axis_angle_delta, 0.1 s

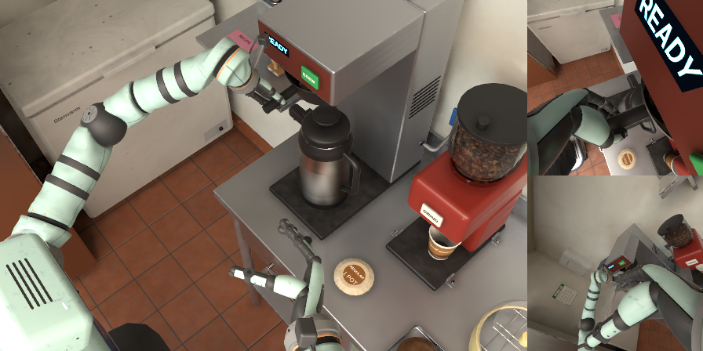R 304 -171 1676, -21 98 2, 95 21 -25, 81, tips 13 -10 103, 18 89 104, 3 90 105. L 635 204 1414, 54 -56 -62, 1 -74 67, 11, tips 12 -31 103, 18 -57 104, 4 -53 104. Camera 133 -454 2291, 32 49 -81, 77 -63 -7

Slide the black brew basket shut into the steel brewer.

right position: 0.0 0.1 0.0; rotation: -1.00 -0.08 0.05 0.1
left position: 0.0 0.2 0.1; rotation: -0.27 -0.87 0.40 0.1; gripper: 0.0; thumb: 0.0 0.0 0.0; index: 0.0 0.0 0.0
